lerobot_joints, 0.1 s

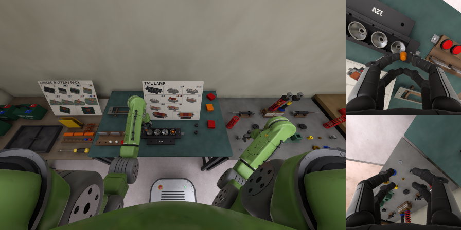R joints 45 -12 35 95 127 139 43, 356 -475 126, 11 -11 -99, 78 63 1, 37, tips 18 -27 147, 18 27 147, -18 27 147, -18 -27 147. L joints -2 -12 49 68 48 -134 -16, 481 189 88, 0 2 -100, -39 92 2, 11, tips 18 13 146, 18 -14 146, -18 -6 144, -18 7 143. Torso joints 835. Base. Head 0 57. Camera 103 -2 819, 54 0 -84, 0 -100 0
{"right_j1.pos": 45.2, "right_j2.pos": -12.5, "right_j3.pos": 35.4, "right_j4.pos": 94.5, "right_j5.pos": 126.7, "right_j6.pos": 139.0, "right_j7.pos": 42.7, "right_grip.pos": 30, "right_thumb_x.pos": 18.1, "right_thumb_y.pos": -26.9, "right_thumb_z.pos": 146.8, "right_index_x.pos": 18.4, "right_index_y.pos": 26.6, "right_index_z.pos": 146.9, "right_middle_x.pos": -18.4, "right_middle_y.pos": 27.3, "right_middle_z.pos": 147.0, "right_ring_x.pos": -18.4, "right_ring_y.pos": -27.2, "right_ring_z.pos": 146.9, "left_j1.pos": -1.8, "left_j2.pos": -11.6, "left_j3.pos": 48.6, "left_j4.pos": 68.4, "left_j5.pos": 48.3, "left_j6.pos": -133.6, "left_j7.pos": -15.9, "left_grip.pos": 9, "left_thumb_x.pos": 18.5, "left_thumb_y.pos": 13.1, "left_thumb_z.pos": 146.3, "left_index_x.pos": 18.4, "left_index_y.pos": -13.7, "left_index_z.pos": 146.5, "left_middle_x.pos": -18.4, "left_middle_y.pos": -6.1, "left_middle_z.pos": 143.5, "left_ring_x.pos": -18.4, "left_ring_y.pos": 6.5, "left_ring_z.pos": 143.4, "t1.pos": 835.2, "forward.pos": 0.0, "left.pos": 0.0, "turn_left.pos": 0.0, "pan.pos": -0.1, "tilt.pos": 56.9}

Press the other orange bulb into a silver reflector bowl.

{"right_j1.pos": 45.2, "right_j2.pos": -12.6, "right_j3.pos": 35.5, "right_j4.pos": 94.7, "right_j5.pos": 126.7, "right_j6.pos": 139.0, "right_j7.pos": 42.6, "right_grip.pos": 29, "right_thumb_x.pos": 18.1, "right_thumb_y.pos": -26.8, "right_thumb_z.pos": 146.8, "right_index_x.pos": 18.4, "right_index_y.pos": 26.5, "right_index_z.pos": 146.9, "right_middle_x.pos": -18.4, "right_middle_y.pos": 27.5, "right_middle_z.pos": 147.0, "right_ring_x.pos": -18.4, "right_ring_y.pos": -27.1, "right_ring_z.pos": 146.9, "left_j1.pos": -3.8, "left_j2.pos": -9.3, "left_j3.pos": 44.1, "left_j4.pos": 67.7, "left_j5.pos": 45.7, "left_j6.pos": -128.7, "left_j7.pos": -23.0, "left_grip.pos": 0, "left_thumb_x.pos": 18.5, "left_thumb_y.pos": 4.0, "left_thumb_z.pos": 142.5, "left_index_x.pos": 18.4, "left_index_y.pos": 0.6, "left_index_z.pos": 140.8, "left_middle_x.pos": -18.4, "left_middle_y.pos": -1.6, "left_middle_z.pos": 141.5, "left_ring_x.pos": -18.4, "left_ring_y.pos": 1.9, "left_ring_z.pos": 141.3, "t1.pos": 835.2, "forward.pos": 0.1, "left.pos": -0.1, "turn_left.pos": 0.0, "pan.pos": 0.0, "tilt.pos": 56.8}
